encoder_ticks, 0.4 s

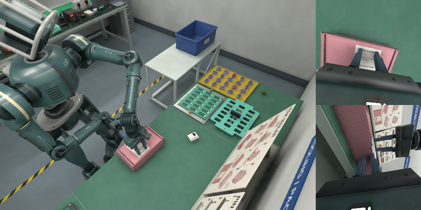R joints 16 1 -78 85 -69 -94 3, 411 11 847, 95 -30 -9, 8 -2 100, 14. L joints 91 6 -113 77 83 -60 58, 525 -24 879, 24 -7 -97, -30 -95 0, 34. Torso joints 420. Base. Camera 864 -404 1755, -34 58 -74, 89 45 -6
2233,2063,1158,3015,1267,977,2077,14,3083,2121,760,2929,2995,1371,2709,34,420,0,0,2048

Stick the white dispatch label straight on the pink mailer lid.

2234,2063,1159,3016,1267,978,2077,14,3095,2162,746,3045,2952,1369,2791,35,420,0,0,2048
